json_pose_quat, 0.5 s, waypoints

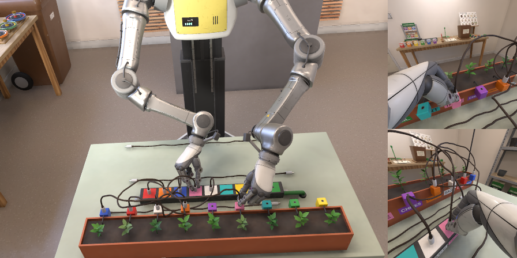R 700 -57 58, 45 21 -87, 50 -87 5, 0, tips 17 39 135, 17 61 136, 7 48 67, -11 47 60. L 825 94 125, 4 -52 -85, -100 0 -5, 0, tips 16 -38 136, 17 -60 137, 7 -48 68, -11 -47 60. Base. Camera 1483 -14 995, -76 -3 -65, 1 100 -6
{"right": {"position": [0.700, -0.057, 0.058], "rotation": [0.044, -0.933, -0.255, -0.252], "gripper": 0.000, "thumb": [0.017, 0.039, 0.135], "index": [0.017, 0.061, 0.136], "middle": [0.007, 0.048, 0.067], "ring": [-0.011, 0.047, 0.060]}, "left": {"position": [0.825, 0.094, 0.125], "rotation": [0.174, 0.677, -0.685, 0.206], "gripper": 0.000, "thumb": [0.016, -0.038, 0.136], "index": [0.017, -0.060, 0.137], "middle": [0.007, -0.048, 0.068], "ring": [-0.011, -0.047, 0.060]}, "base": [0.000, 0.000, 0.000]}

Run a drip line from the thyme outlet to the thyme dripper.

{"right": {"position": [0.699, -0.058, 0.043], "rotation": [0.044, -0.934, -0.255, -0.248], "thumb": [0.022, 0.077, 0.117], "index": [0.025, 0.024, 0.116]}, "left": {"position": [0.824, 0.093, 0.112], "rotation": [0.175, 0.678, -0.684, 0.203], "thumb": [0.022, -0.076, 0.118], "index": [0.025, -0.022, 0.117]}}
